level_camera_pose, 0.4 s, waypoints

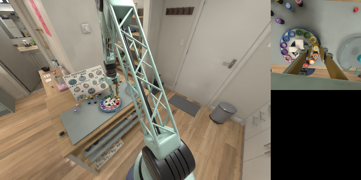R -216 655 720, -1 100 0, 76 1 66, 36. Base. Camera 746, 0 64 77, 100 0 0
R446664430499600500576501566036 B500500500

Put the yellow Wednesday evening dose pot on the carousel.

R444659430499600500574501567042
